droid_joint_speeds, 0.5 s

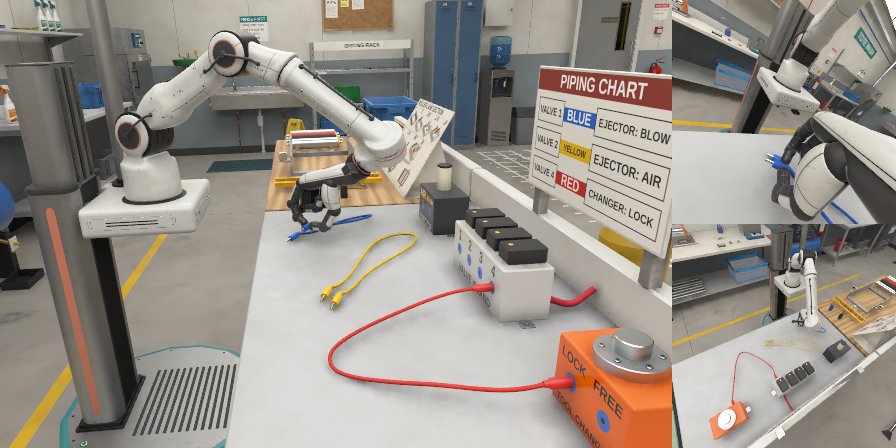R joints 25 51 73 -45 134 145, 479 -212 36, -26 2 -97, -76 62 22, 0, tips 25 52 154, 27 80 156, 9 64 89, -14 61 79, -31 60 72. Torso joints 533. Base. Camera 456 -1367 460, 8 94 -34, 100 -9 -3

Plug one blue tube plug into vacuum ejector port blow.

[-0.18, -0.12, 0.08, -0.23, -0.08, -0.21, 1.00, 0.000, 0.000, 0.000, 0.000, 0.000, 0.000, 0.000, 0.000, 0.000, 0.000, 0.000, 0.000, 0.000, 0.000, 0.000, 0.000, 0.000, 0.000, 0.000]
